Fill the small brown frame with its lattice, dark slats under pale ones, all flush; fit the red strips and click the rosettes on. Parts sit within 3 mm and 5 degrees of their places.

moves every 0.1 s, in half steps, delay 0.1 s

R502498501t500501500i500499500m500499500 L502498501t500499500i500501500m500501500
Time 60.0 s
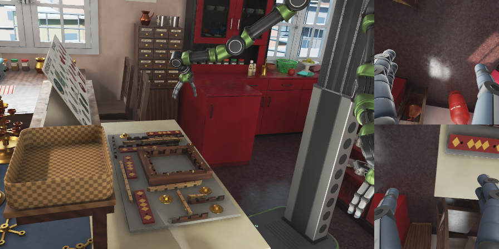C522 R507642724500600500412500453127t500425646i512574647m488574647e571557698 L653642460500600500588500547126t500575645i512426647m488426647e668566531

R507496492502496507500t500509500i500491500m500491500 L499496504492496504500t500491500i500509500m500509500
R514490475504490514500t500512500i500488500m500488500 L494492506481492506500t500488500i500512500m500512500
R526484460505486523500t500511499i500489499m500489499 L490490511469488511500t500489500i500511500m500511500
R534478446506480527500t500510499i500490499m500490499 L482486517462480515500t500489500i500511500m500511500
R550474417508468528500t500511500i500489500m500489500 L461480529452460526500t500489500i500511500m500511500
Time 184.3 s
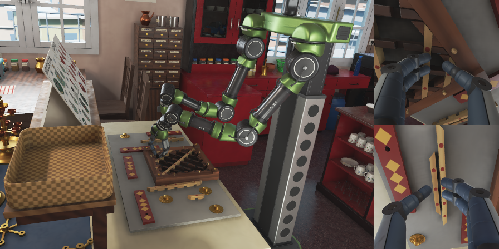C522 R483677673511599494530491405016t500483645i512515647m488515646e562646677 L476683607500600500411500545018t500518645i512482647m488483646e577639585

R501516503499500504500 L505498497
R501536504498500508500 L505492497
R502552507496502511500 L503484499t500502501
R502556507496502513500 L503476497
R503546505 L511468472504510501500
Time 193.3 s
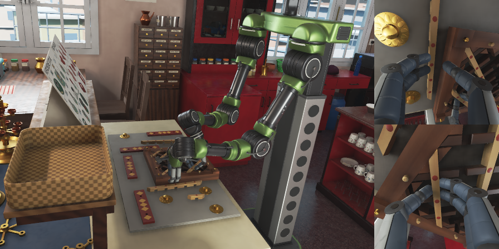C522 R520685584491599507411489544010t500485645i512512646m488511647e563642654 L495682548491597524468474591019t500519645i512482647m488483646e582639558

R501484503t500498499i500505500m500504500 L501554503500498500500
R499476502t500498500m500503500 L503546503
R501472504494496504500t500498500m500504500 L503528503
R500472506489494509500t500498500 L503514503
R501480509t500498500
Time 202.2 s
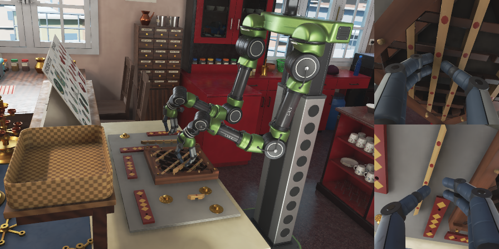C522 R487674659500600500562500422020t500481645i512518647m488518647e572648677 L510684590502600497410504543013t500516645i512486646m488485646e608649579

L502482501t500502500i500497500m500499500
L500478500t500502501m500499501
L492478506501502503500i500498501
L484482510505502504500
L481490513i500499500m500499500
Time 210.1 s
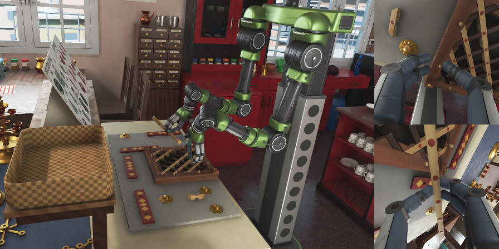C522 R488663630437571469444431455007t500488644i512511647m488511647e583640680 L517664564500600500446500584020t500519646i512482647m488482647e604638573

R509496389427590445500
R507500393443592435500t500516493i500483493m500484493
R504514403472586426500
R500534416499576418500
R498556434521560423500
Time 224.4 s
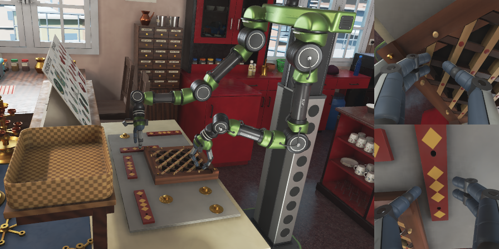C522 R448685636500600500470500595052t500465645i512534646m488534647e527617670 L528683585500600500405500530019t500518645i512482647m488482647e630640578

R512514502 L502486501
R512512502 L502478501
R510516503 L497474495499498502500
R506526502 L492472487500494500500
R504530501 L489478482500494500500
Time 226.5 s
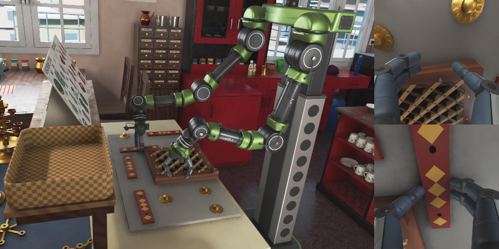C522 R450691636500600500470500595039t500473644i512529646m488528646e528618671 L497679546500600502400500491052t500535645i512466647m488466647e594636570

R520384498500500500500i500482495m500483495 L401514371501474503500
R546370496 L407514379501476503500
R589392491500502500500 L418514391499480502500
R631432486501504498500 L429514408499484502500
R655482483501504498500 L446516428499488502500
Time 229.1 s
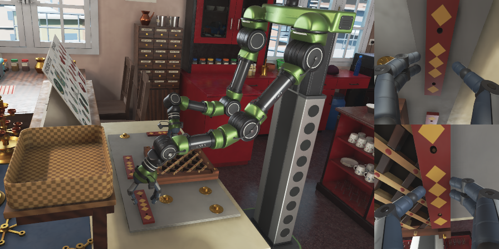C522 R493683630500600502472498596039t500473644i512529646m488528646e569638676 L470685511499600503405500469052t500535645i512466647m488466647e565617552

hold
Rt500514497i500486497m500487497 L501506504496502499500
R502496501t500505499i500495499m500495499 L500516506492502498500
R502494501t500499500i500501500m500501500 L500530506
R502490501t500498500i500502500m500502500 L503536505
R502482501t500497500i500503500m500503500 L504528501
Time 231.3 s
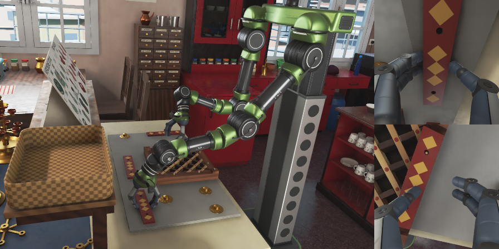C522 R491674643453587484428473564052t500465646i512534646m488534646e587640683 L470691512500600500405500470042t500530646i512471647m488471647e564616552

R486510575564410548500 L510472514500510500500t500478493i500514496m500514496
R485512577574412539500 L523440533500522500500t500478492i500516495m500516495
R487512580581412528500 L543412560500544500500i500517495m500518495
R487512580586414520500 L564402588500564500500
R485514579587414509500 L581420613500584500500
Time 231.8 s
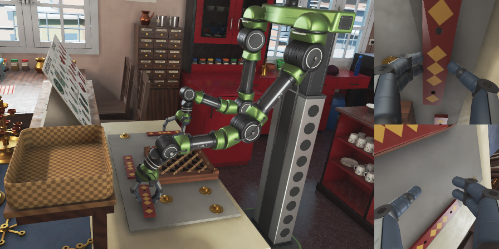C522 R487676661437577487426436481052t500465646i512534646m488534646e591640684 L476680520500600500401500490038t500526645i512471646m488471646e573624557

R481514578586414501500 L591448628500598500500
R479514577582412487500 L597476637500608500500
R478514575578410475500 L600490640501612498500
R479516571567410456500 L598498639503612499500
R478514568556412443500 L593504633503610499500
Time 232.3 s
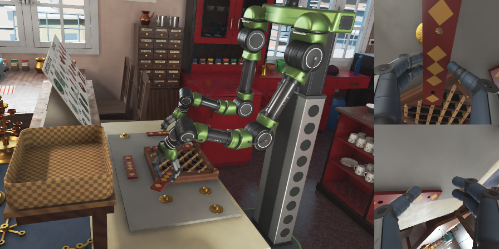C522 R483679676448585495454467418052t500465646i512534646m488534646e586640683 L493673544500600499415500553038t500526645i512471646m488471646e589634566

R480514563541416433500 L583508620503600499500
R481512559527420429500 L572514601503586499500
R485514554517424440500 L556520579503566499500
R486514550510430457500 L542524558503548499500
R493516542506440477500 L525518533503528499500
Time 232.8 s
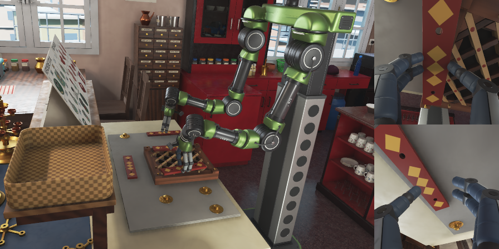C522 R480683688492600499504500400052t500465646i512534646m488534646e570638681 L508676566499600499462500593038t500526645i512471646m488471646e598637572

R496514532501452490500 L514510515501514498500
R500510521501468496500
hold
hold
hold
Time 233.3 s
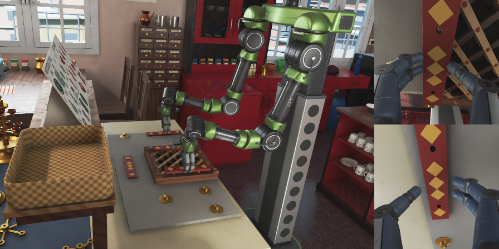C522 R479685694500600500531500405052t500465646i512534646m488534646e570638682 L510678569500600500471500596038t500526645i512471646m488471646e598637572

L502498501
hold
L501502503
L499510502499502497500
L497516501
L497518501
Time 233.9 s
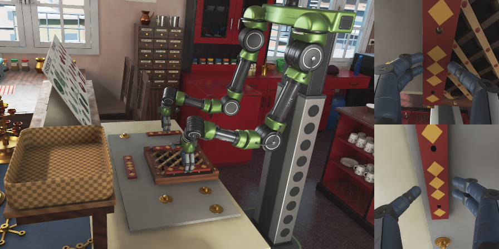C522 R479685694500600500531500405052t500465646i512534646m488534646e570638682 L510679569501600500471501596038t500526645i512471646m488471646e597637572

L500520500498502499500
L502518501
L504514501
hold
L502502501
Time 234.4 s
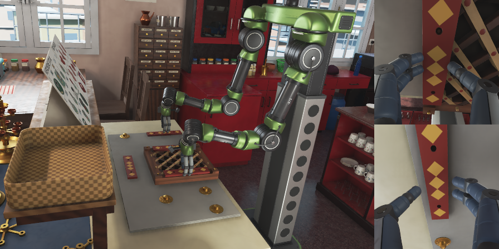C522 R479685694500600500531500405052t500465646i512534646m488534646e570638682 L510683569501600499473502596038t500526645i512471646m488471646e597637573

hold
hold
hold
R503508499501500503500 Lt500490497i500509498m500509498
R503518499503500503500 L502496501t500499500i500501500m500501500
R503530499 L502492501t500501500i500498500m500498500
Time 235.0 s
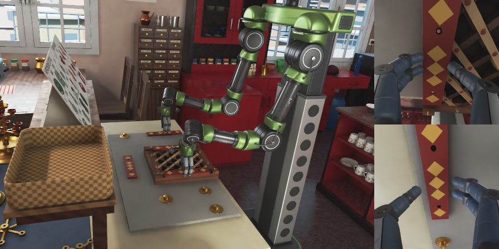C522 R479687694499600501531501405052t500465646i512534646m488534646e571639682 L510683569501600499473502596040t500528645i512471646m488471647e597637573

R502534501502500501500 L502488501t500502500i500497500m500497500
R502528501 L502482501t500503500i500497500m500497500
L503478499t500504500i500497500m500497500
L501474498500504500500t500504500i500498500
L501472496500506500500t500504501
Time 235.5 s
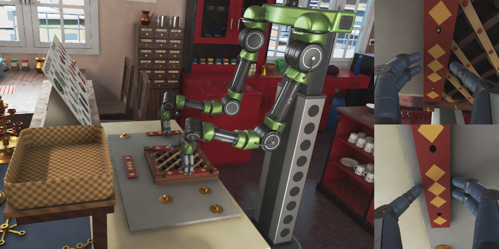C522 R479691694499600501531502405052t500465646i512534646m488534646e571639682 L510680569501600498473502596048t500532645i512467647m488467647e597637573

L501478498500506500500
hold
hold
Ri500501501m500501501 L500498500
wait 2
Rt500505500i500495500m500495500
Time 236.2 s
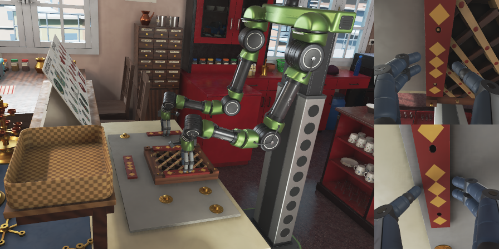C522 R479691694499600501531501405052t500465646i512534647m488533647e571639682 L510677569501600498476502597051t500535646i512466647m488466647e596636572

R503502499502500501500
Rt500505500i500495500m500495500
R502502501t500505500i500495500m500495500
Rt500505500i500495500m500495500
Rt500500499i500495500m500498500
Rt500508498i500494499m500494499
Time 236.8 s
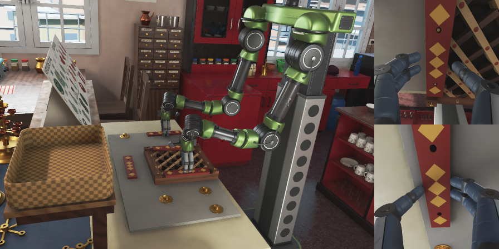C522 R479691693499600502531502405040t500472645i512529647m488529647e571639682 L510677569501600498475502597051t500535646i512466647m488466647e596636572

R501500503500500500500t500516495i500488497m500487497
R501490503t500523492i500483495m500482495
R502480501i500483495
R502478501i500482495m500482495
Rt500517494m500484496
Rm500485496
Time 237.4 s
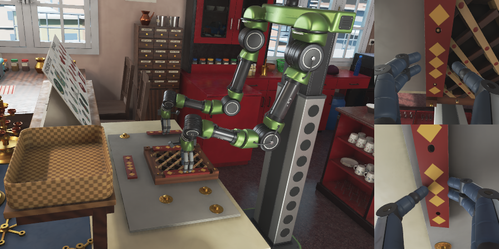C522 R479689694499600502531502405031t500477644i512525646m488525646e571639682 L509677569501600498476502597051t500535646i512466647m488466647e596636572

hold
hold
R514478482500492500500 L501494492498522512500t500491500i500508500m500508500
R530458459499482502500 L497488482495546528500t500498500i500501500m500502500
R555448421499466504500 L497484476485566552500t500491498i500507499m500507499
R575452392498452506500 L499484472475574572500t500494500i500505500m500505500
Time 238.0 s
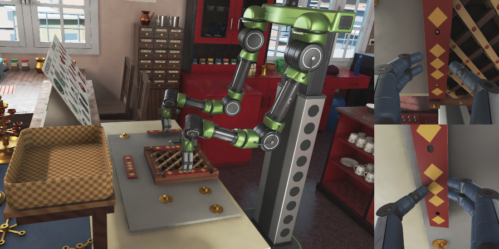C522 R481685690499600501536502407031t500477644i512525646m488525646e576639682 L509676568492600497490502599043t500530646i512470647m488470647e598637572

R588458371498440506500 L500484473463582574500t500495500
R593462364500434506500 L495482469451588568500t500496500i500504500m500504500
R594466360500430506500 L490480465438594549500t500499500i500501500m500501500
R592472360500426506500 L485482463428596533500t500491497i500507498m500507498
R593474358500422506500 L483488463421598516500t500499500i500503500m500503500
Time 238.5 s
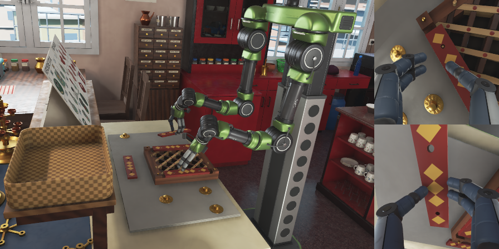C522 R499676663494600500572505431031t500477644i512525646m488525646e593640686 L506672561444582489541538583031t500523645i512476646m488476646e611639575

R594476358500420506500t500519493i500487497 L483494461417596503500t500494499i500504499m500505499
R597482357502420507500 L483502461415594491500t500503502i500499501m500499501
R596488359504420508500 L481506460415594483500t500503501
R594496360504420508500 L482512458418594473500i500499501
R589502367504424508500 L482512458421594466500
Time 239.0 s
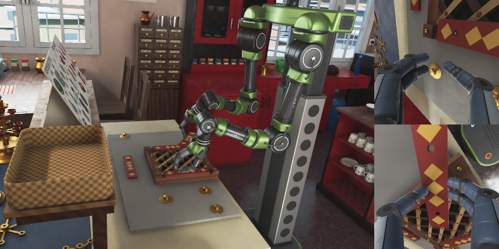C522 R518672634489599498597511480031t500477644i512525646m488525646e597639695 L502672552436575486575566507026t500522645i512478646m488479646e606639575

R581510381504434506500 L482512458428594458500
R569516398503444505500 L481512460436596450500
R553522422501458503500 L481512462448598441500
R539526443501468503500 L481512462461598433500
R524520466 L481512462476598425500
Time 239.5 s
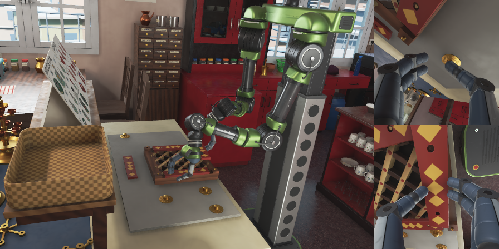C522 R532675612486599496596515523031t500477644i512525646m488525646e593639695 L498675544453588488567526431027t500523645i512478647m488479647e595636574

L481512462487598422500
L481512462495604431500
L481514462499610445500
L483516461498616466500
L486518460499616483500
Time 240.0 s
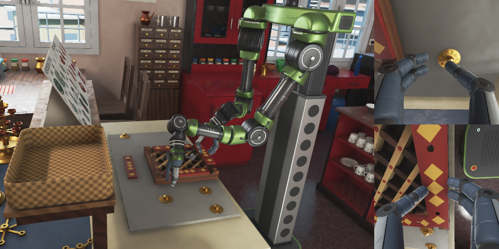C522 R534677609485599496595515528031t500477644i512525646m488525646e592639695 L494679535498600500497500400027t500523645i512478647m488479647e580630570

L488518465499606496500
L489518469499592502500
L491516476499574504500
L494514481499556504500
L497510489499534502500
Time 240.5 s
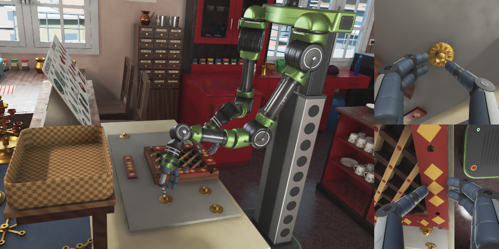C522 R534677609485599495595515528031t500477644i512525646m488525646e592639695 L492683529500600500441500419027t500523645i512478647m488479647e585632567

hold
hold
hold
hold
R501508503502498501500
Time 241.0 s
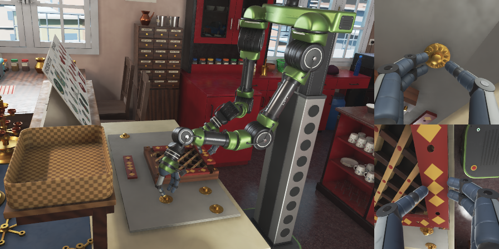C522 R534677609485599495595515528031t500477644i512525646m488525646e592639695 L491684528500600500433500426027t500523645i512478647m488479647e586632567

R501516503m500487496
R503522503
R502522501501500503500
R502520501
R502516501
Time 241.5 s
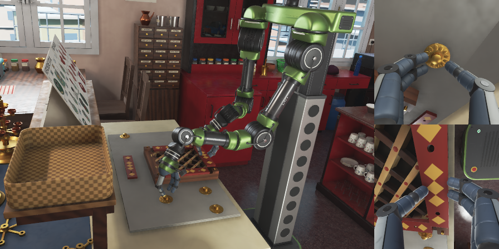C522 R534681609485599497594516529031t500477644i512525646m488525646e592639695 L491684528500600500433500426027t500523645i512478647m488479647e586632567

R502510501
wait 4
Rt500515495i500490498m500490498
R502498501t500505498i500496499m500497499
R502494501t500499500i500501500m500501500
R502490501t500498500i500502500m500502500
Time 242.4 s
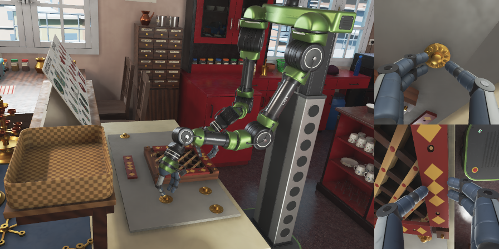C522 R534683609484599497594516529032t500477644i512525646m488525646e592639696 L491684528500600500433500426027t500523645i512478647m488479647e586632567

R502482501t500497500i500503500m500503500
R497476501t500495500i500504500m500504500
R478466497501502498500t500492501i500506500m500506500
R452460491499504497500t500492501i500505500m500505500
R413466482499508496500t500494501i500504500m500504500
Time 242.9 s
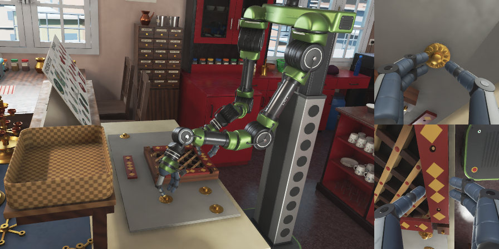C522 R533678609485599497595516528044t500470644i512531646m488531646e592639693 L491684528500600500433500426027t500523645i512478647m488479647e586632567

R382478476500508494500
R358490471500508494500
R348496470500506494500
R345500471502504494500t500499500
R345502471502502494500
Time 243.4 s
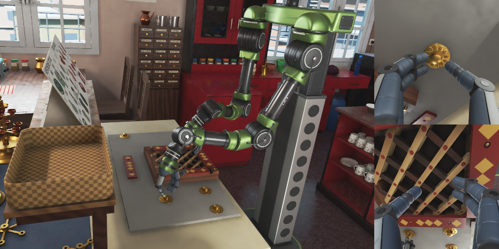C522 R507675603490599497597511523051t500466645i512534646m488533646e580639674 L491684528500600500433500426027t500523645i512478647m488479647e586632567

R345504471502502494500
R346506469500500494500
R346508469500498494500
R348510470502496494500
R356512472502496494500
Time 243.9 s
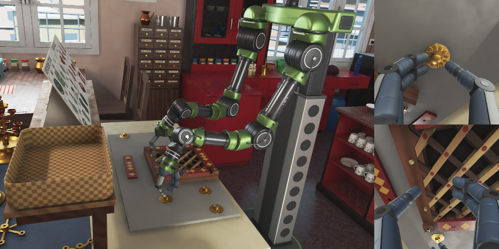C522 R475677597496600499597505523052t500465645i512534646m488533646e556631657 L491684528500600500433500426027t500523645i512478647m488479647e586633567

R366516473501496496500
R383524477499496496500
R403532481499496497500
R429534485499496497500
R451532490
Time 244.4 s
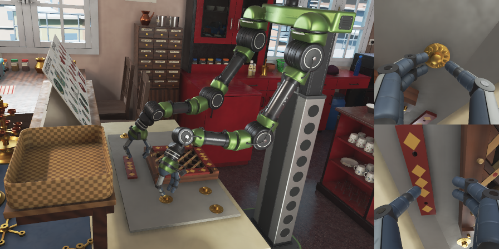C522 R447682591500600500596500526052t500465645i512534646m488533646e534614646 L491684528500600500433500426027t500523645i512478647m488479647e586633567

R475520494500498500500
R490510497
R500502500
hold
hold
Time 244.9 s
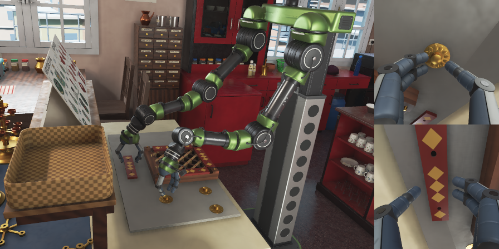C522 R444685590500600500596500527052t500465645i512534646m488533646e530609643 L491684528500600500433500426027t500523645i512478647m488479647e586633567

hold
hold
R501498503
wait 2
R505504497
R506510494
R505514491
R504512493
R504522495
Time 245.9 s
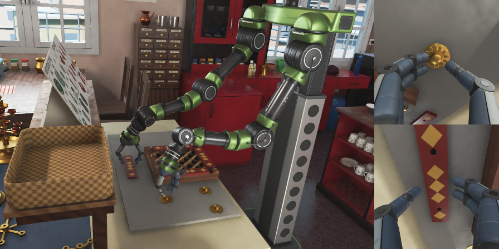C522 R444687589500600500596500527052t500465645i512534646m488533646e529607642 L491684528500600500433500426027t500523645i512478647m488479647e586633567

R504528499
R504524501
R503514503
hold
hold
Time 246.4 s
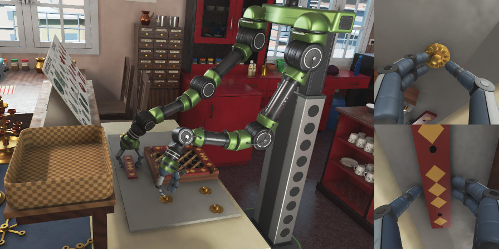C522 R444691589500600500596500527052t500465645i512534646m488533646e526603640 L491684528500600500433500426027t500523645i512478647m488479647e586633567

hold
Rt500499501i500500501
Rt500504501i500496501m500496501
hold
Rt500505500i500495500m500496500
Rt500506500i500495500m500495500
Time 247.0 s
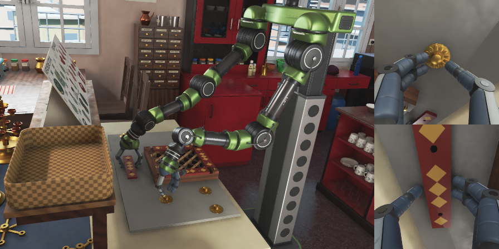C522 R444691588500600500596500527048t500468646i512533647m488531647e526603640 L491684528500600500433500426027t500523645i512478647m488479647e586633567

Rt500506500i500495500m500495500
Rt500506500i500495500m500495500
Rt500500499i500495500m500500499
Rt500505498i500497499m500497499
R511492504t500513496i500491498m500490498
R522470505t500522493i500486496m500484496
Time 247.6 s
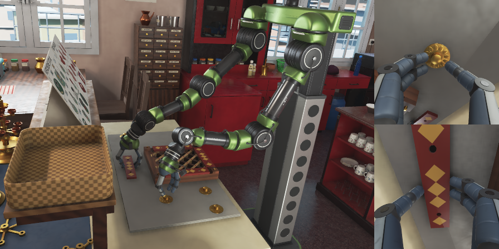C522 R444691588500600500596500527041t500471645i512529646m488529646e527603640 L491684528500600500433500426027t500523645i512478647m488479647e586633567

R532448506t500523492i500483495m500482495
R534442505
R532452506t500521493
R544454506
R567446507500498500500
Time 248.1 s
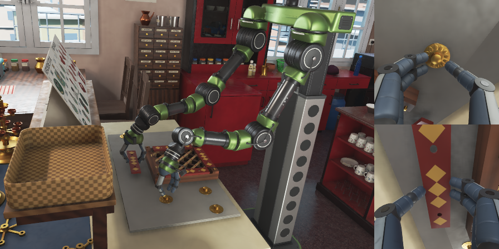C522 R449683589500600500596500527039t500473645i512529646m488528646e536615645 L491684528500600500433500426027t500523645i512478647m488479647e586633567

R594452509
R608468512
R599492511
R581508510
R551512506
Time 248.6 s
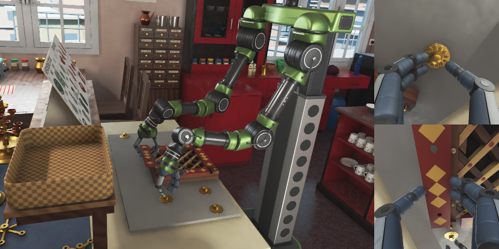C522 R467676591499600499596501528039t500473645i512529646m488528646e552627652 L491684528500600500433500426027t500523645i512478647m488479647e586633567

R527510502503498499500
hold
hold
R501498503500500500500
hold
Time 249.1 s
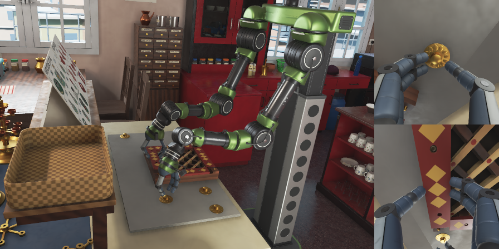C522 R472678591500600500596500529039t500473645i512529646m488528646e554629653 L491684528500600500433500426027t500523645i512478647m488479647e586633567

R501500503
R499508502499500496500
R499516502498498493500
R499520502
R501522503
R502520501
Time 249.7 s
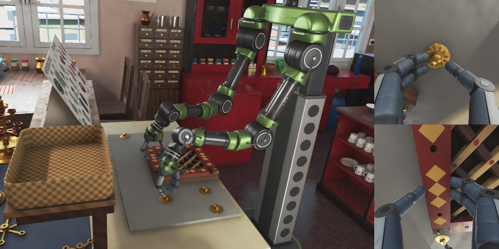C522 R472681591503600500596497529039t500473645i512529646m488528646e553628653 L491684528500600500433500426027t500523645i512478647m488479647e586633567

R502516501
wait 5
R501500503
hold
hold
Rt500513496i500488497m500488497 L501508504
R501498503t500503499i500497499m500497499 L502518507
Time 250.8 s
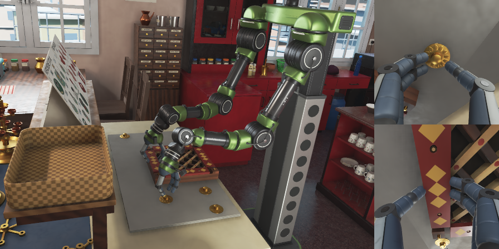C522 R472683591503600500596497530039t500473645i512529646m488528646e553628653 L491684528500600500433500426027t500523645i512478647m488479647e586633567

R502494501t500499500i500501500m500501500 L502530507
R502490501t500498500i500502500m500502500 L503534505
R502484501t500497500i500503500m500503500 L501526503
R501476503500502500500t500497500i500504500m500504500
R501472504500506500500t500496500i500503500 L502502501
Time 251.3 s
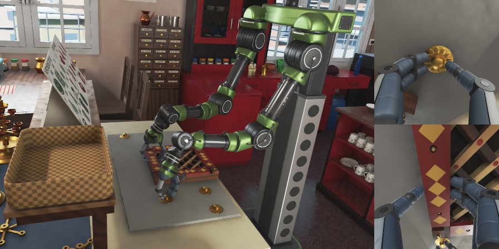C522 R472682591503600500596497529045t500470645i512531646m488531647e553628653 L491690529500600500433500426027t500523645i512478647m488479647e586633567

R498472506500512500500
R498478506t500497501
hold
hold
hold
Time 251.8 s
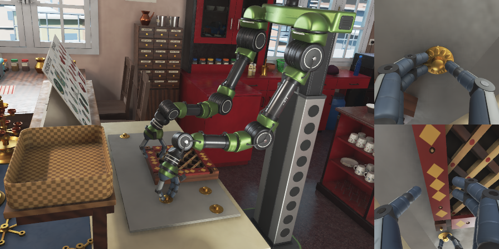C522 R471678592503600499597497524052t500465645i512534646m488534647e552628653 L491690529500600500433500426027t500523645i512478647m488479647e586633567

R493494515502526501500t500504500i500496500m500496500 Lt500496500i500504500m500504500
R487490527502556501500t500512500i500488500m500488500 Lt500495500i500505500m500505500
R478488543502588501500t500506500i500496500m500495500 Lt500495500i500505500m500505500
R473486552504608501500t500508498i500495499m500494499 Lt500495500i500505500m500505500
R469486557504620501500t500503500i500497500m500497500 Lt500495500i500505500m500505500
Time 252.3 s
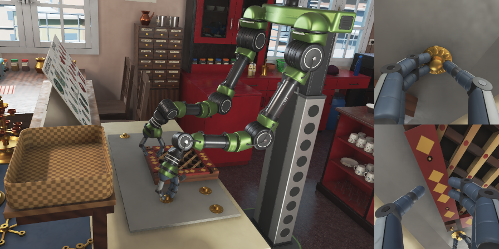C522 R469677596503600499600497492037t500473646i512527646m488526647e550626651 L491690529500600500433500426018t500518645i512483647m488483647e586633567

R468488559501626503500t500504500i500496500m500495500 Lt500499500i500505500m500505500
R468488561495626509500t500502501i500496501 Li500503500m500501500
R469490562486624517500t500508498i500494499m500494499 Lt500489496i500507497m500508497
R473490558474620527500t500501500i500498500m500499500 Lt500479490i500514494m500514494
R475492559465614535500t500499500 L501496504t500472486i500519491m500520491
